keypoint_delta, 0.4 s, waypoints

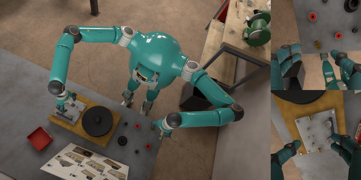R -280 906 315, 0 100 1, -58 1 -82, 62, tips 0 -40 145, 12 39 147, -12 39 147. L 275 888 171, -1 100 -1, -86 0 51, 62, tips 0 40 146, 12 -39 146, -12 -39 147. Base. Camera 1103, 13 89 43, 99 -14 0

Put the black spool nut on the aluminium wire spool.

R500499500497500496502499503t500500500i500500500m500500500 L501499499495500504503501499t500500500i500500500m500499500 B467552626
